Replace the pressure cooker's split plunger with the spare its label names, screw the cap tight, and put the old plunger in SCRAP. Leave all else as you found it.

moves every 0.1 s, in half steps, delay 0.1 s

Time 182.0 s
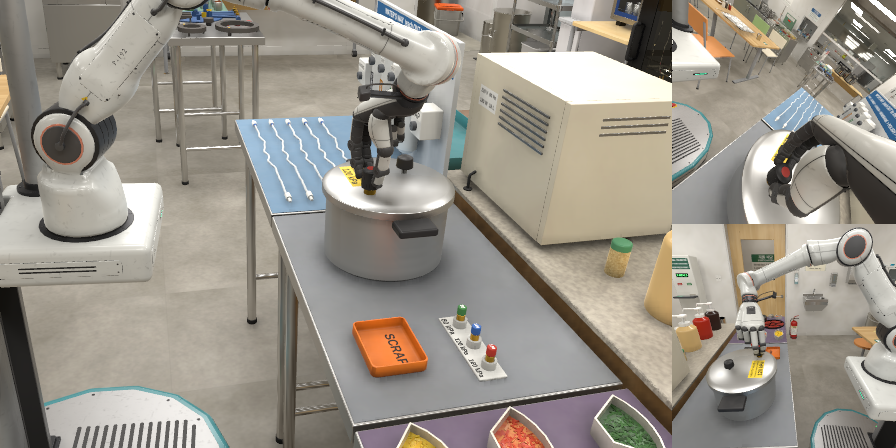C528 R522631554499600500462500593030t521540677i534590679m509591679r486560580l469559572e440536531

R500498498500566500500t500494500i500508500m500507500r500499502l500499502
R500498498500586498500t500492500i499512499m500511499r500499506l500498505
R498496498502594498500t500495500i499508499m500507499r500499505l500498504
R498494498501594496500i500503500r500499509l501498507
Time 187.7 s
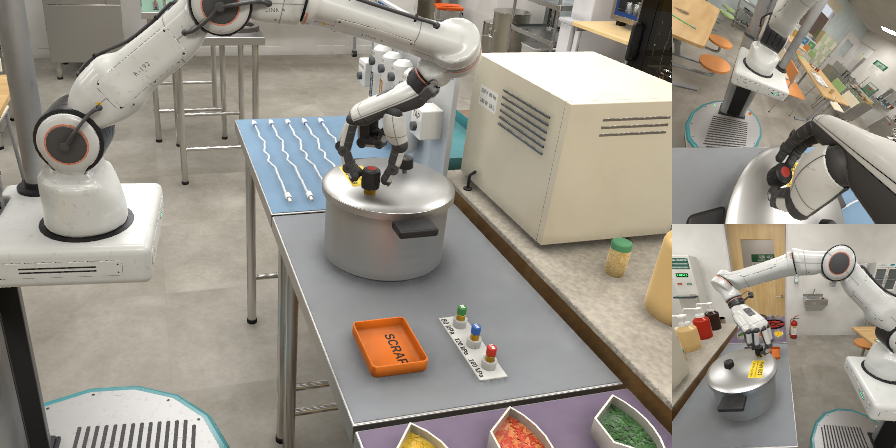C528 R522631554500600499407500537039t521537677i534597678m509597678r486557593l470556584e453549539

Rt500504500i500496500
Rt500499500i500496500m500495500
Rt500499500i500496500m500495500
Ri500496500m500495500
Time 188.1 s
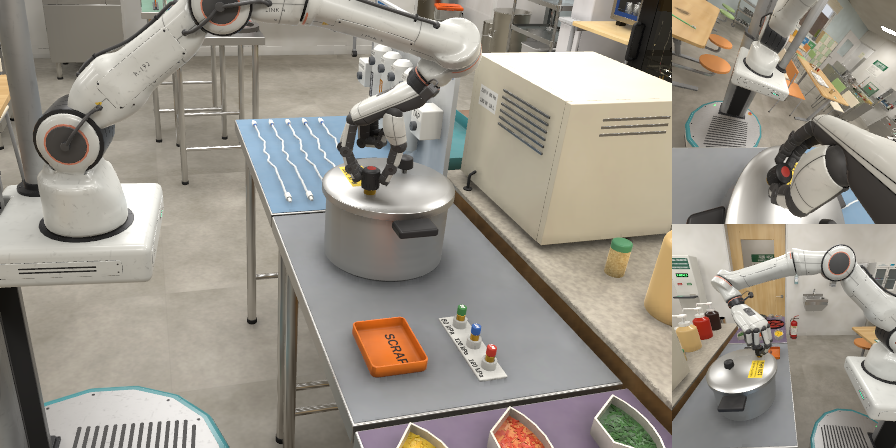C528 R522631554500600499407500538032t521539677i534592678m509592678r486557593l470556584e453549539

Ri500496500m500501500
R500498498t501509498i500498499m500497498r500500499
Rt501518496i499494498m500493497r500500496l500501497
Rt501521494i498492497m500490496l501500496
R498498498500494500500t501516496m500492497r500500496l501501496
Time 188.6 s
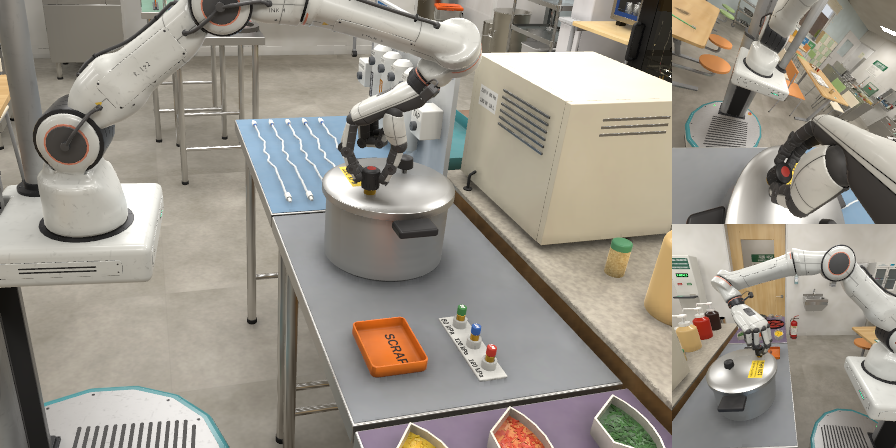C528 R523631554500600499407500537028t521541676i534590678m509590677r486557590l470556582e454549539

R498498498500476500500t501516496i499491498m499491497r499500496l501501496
R498498498500454500500r499500496
R498498498500432498500t501517495r500501496l500501497
R498498500498416498500t502520495i498490497m500490497r500501496l500501497
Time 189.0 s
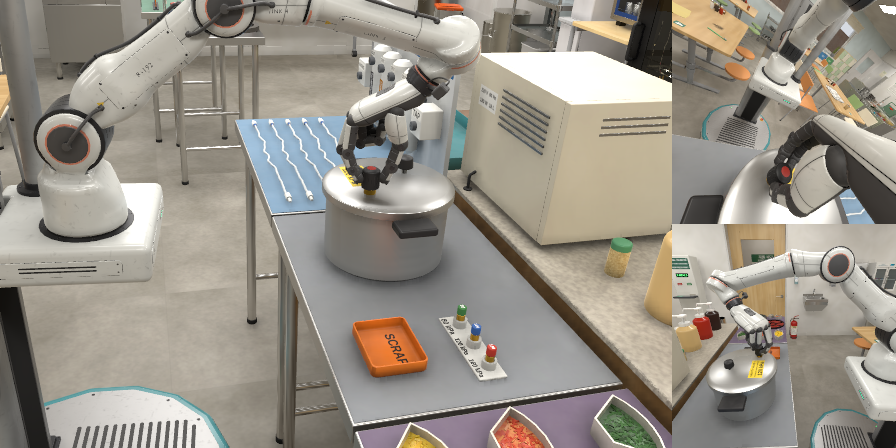C528 R523631554501600500400501505027t521541676i534590678m508590677r486557586l470557577e454550543

R498498500498410500500t502523493i498488496m500489496r500501496l500501497
R498498498498406500500t502524493m500488496r500501496l500501497
R498498498498404498500l500501497
R500498498496400499500r499502498
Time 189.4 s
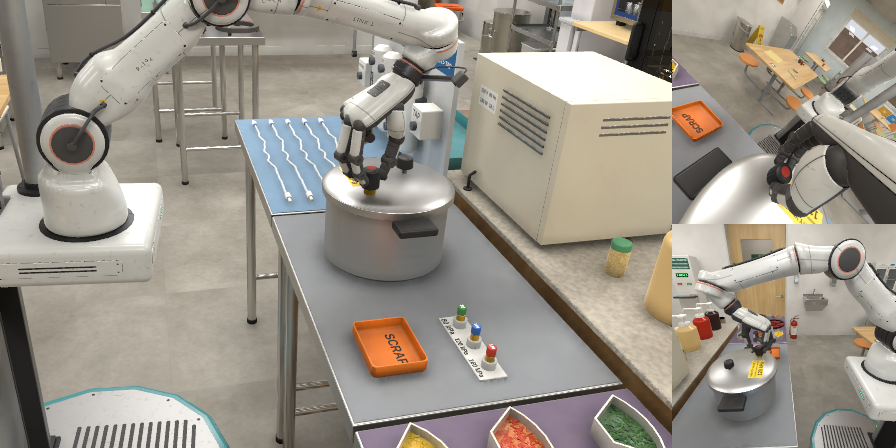C528 R522631554501600501415501447027t522541676i534590678m508589678r486558581l469559574e450547549

R500498498496402499500
R500498498498406498500
R500498498500406498500r500502499
R500498498499404496500
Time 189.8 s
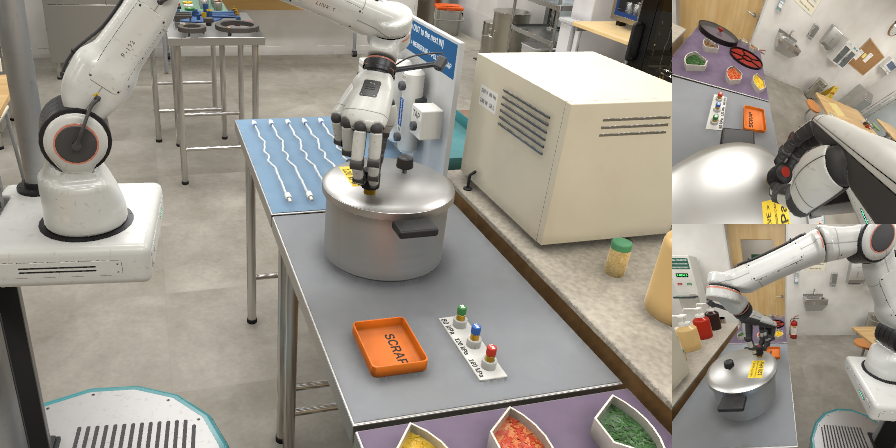C528 R522631554500600501474501403027t521541676i534590678m508589678r486560580l469559572e436536552

R500498498499404496500
R502498498499406496500
R502496498500404498500
R502496500500406498500
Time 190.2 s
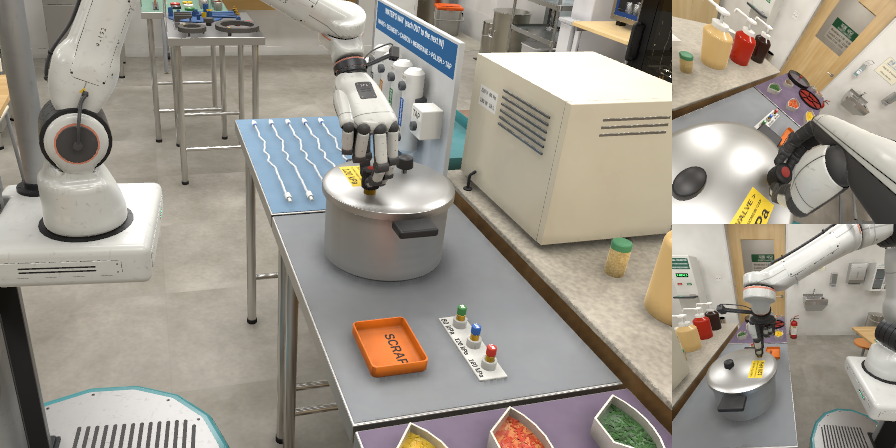C528 R522631554499600501546501411027t521541676i534589678m508589678r486561579l469559572e417525546

R502498500501408496500
R500496498501416496500
R500496498501434496500
R502498500502454498500
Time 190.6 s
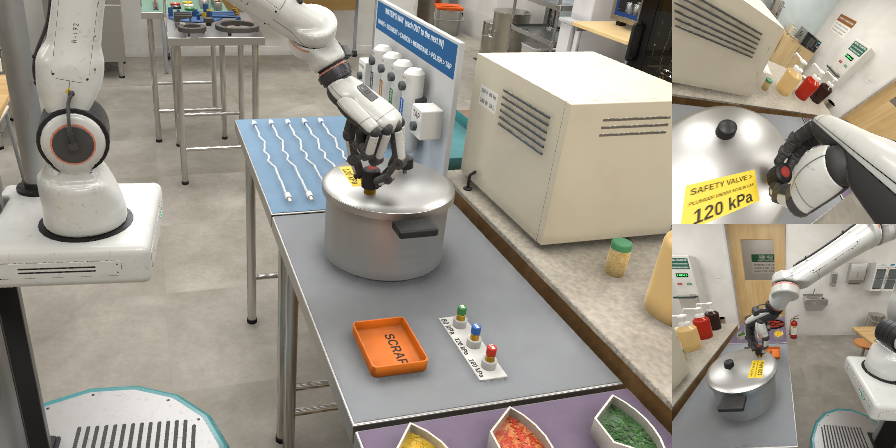C528 R522631554499600500592501460027t522541676i534590678m509589678r486561579l469559572e402520538

R502496500502462498500
R502496500503464497500
R502498500503464497500
R502496500502466500500
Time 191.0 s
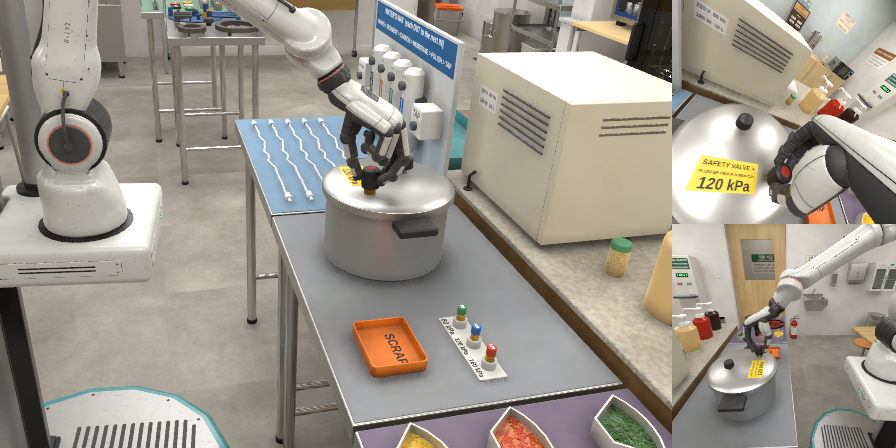C528 R522631554499600500600501493027t521541676i534589678m509589678r486561579l469559572e398520536

R502496500500468500500
R502498500502468498500
R500496500502470498500
R500496500502470500500
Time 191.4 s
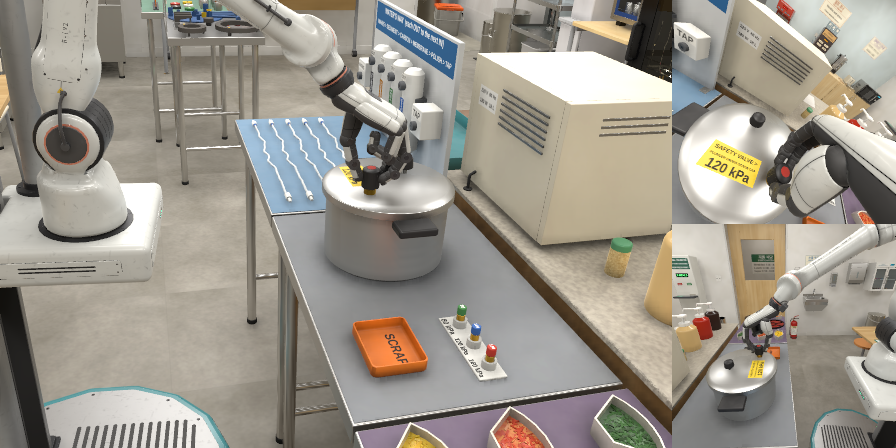C528 R522631554500600500598501518027t522541677i534589678m509589678r486561579l469559572e399520535

R502498500502468500500
R502498500502464500500
R500496500500460500500
R500496500502458500500
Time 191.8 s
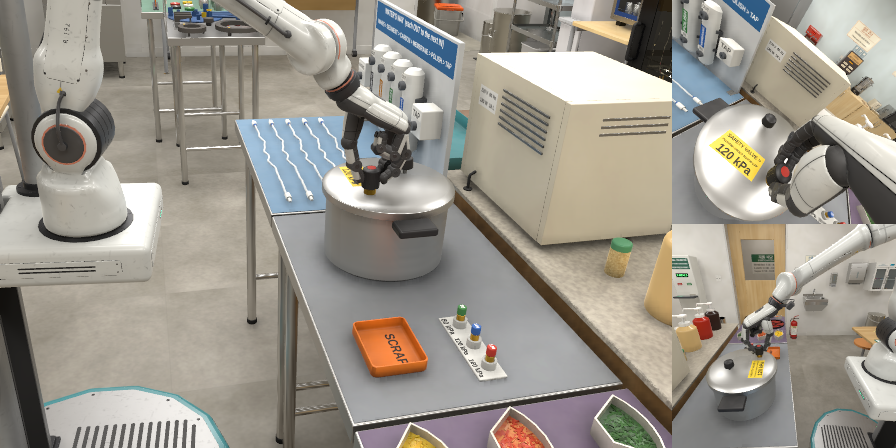C528 R522631554499600500592501540027t522541677i534589678m509589678r486561579l469559572e401520534

R500496500502458502500
R500496500502454502500
R500496500502442500500
R500498500502430502500t500524493
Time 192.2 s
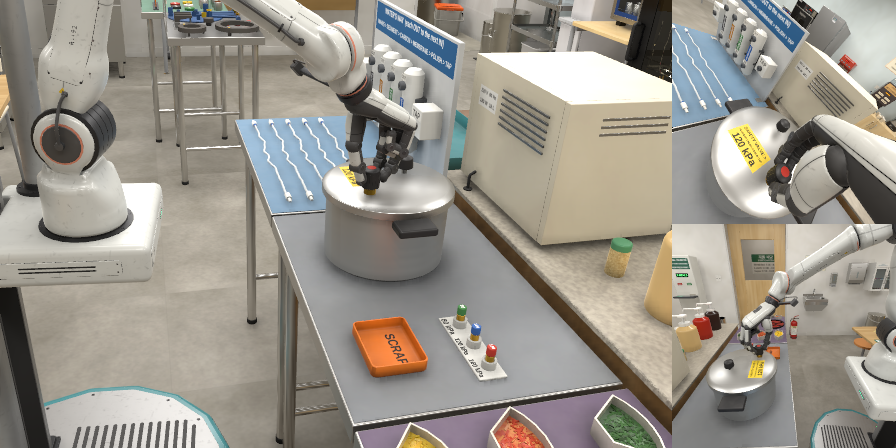C528 R522631554500600499568501574027t522541677i534590678m509589678r486561579l469559572e410522532

R500498500500420502500
R500498500500410502500
R498498500501406504500
R498498500501404504500
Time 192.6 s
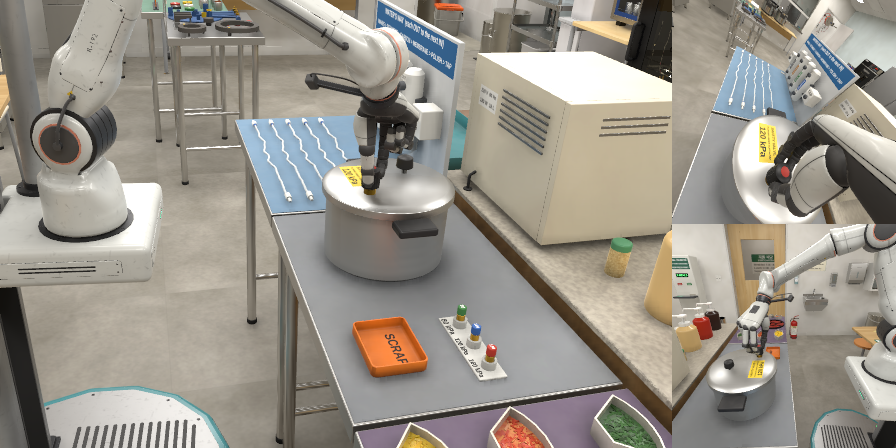C528 R522631554501600499508501600027t522541677i534590678m509589678r486561579l469559572e428529530

R498498498501418504500
R498498498499438504500
R498498498499462504500
R498498498499478504500
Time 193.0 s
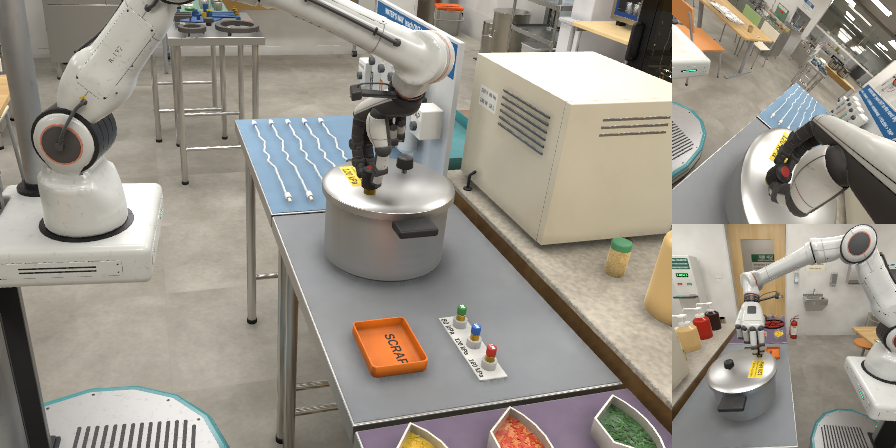C528 R522631554501600500460501592027t522541677i534590678m509589678r486561579l469559572e440537531

hold
hold
R498498498498500502500t499522493m500490495
Rt500511498i499495499m500495498
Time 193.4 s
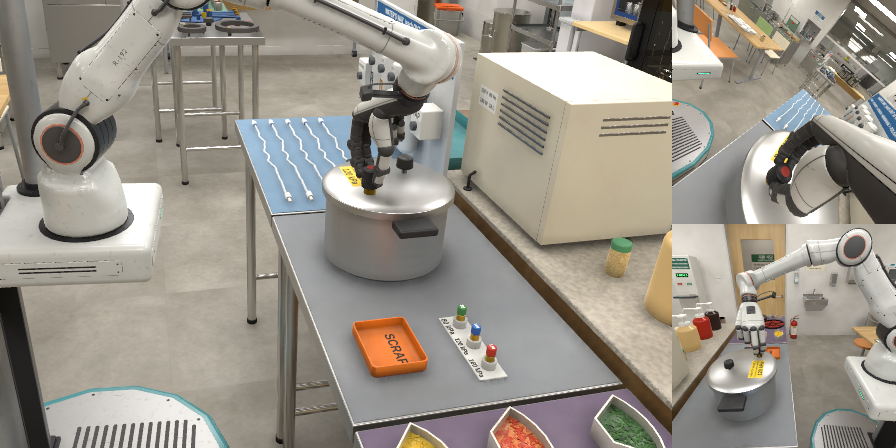C528 R522631554500600500457500590027t522541676i534590678m509589678r486561579l469559572e442538531

R498498498500502500500t501500500i500501500m500499500
R498498500500506500500t501499500m500501500
R498498498500510500500t500499500i500502500m500501500
R498498498500524500500t500498500i500502500m500502500
